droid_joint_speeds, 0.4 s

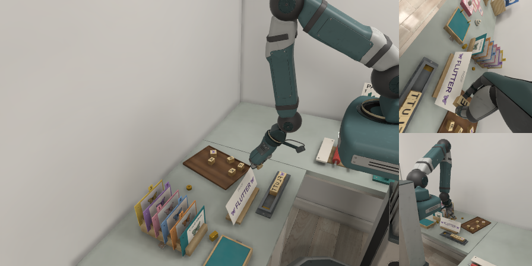R joints -8 52 141 -43 -59, 400 30 159, 21 -49 -85, 55 77 -31, 7, tips 15 33 124, 16 63 125, 7 45 62. Torso joints 868. Camera 146 840 847, 45 -71 -54, -86 -50 -6

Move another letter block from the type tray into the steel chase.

[-0.23, 0.38, -0.82, 1.97, -0.54, 1.00, 0.000, 0.000, 0.000, 0.000, 0.000, 0.000, 0.000, 0.000, 0.000, 0.000]
